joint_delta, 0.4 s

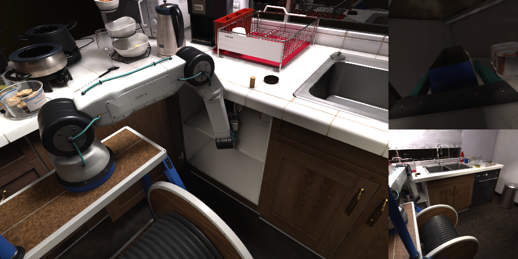R joints 106 77 89 -49 -83 10, 195 -764 670, 53 -84 2, -84 -53 0, 96. Camera -404 108 1410, 55 -56 -63, -75 -66 -7

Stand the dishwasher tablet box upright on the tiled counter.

R499493502495515504492
